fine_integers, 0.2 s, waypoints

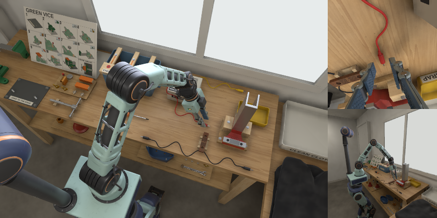R 451 -288 48, -5 -43 -90, 99 -10 0, 34. Base. Camera -104 -283 1091, 46 16 -87, 31 -95 -1
45128,-28758,4803,20804,18795,-4776,3378,0,0,0

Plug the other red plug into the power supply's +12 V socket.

45052,-28535,3290,20736,18850,-4755,3378,-81,-32,9
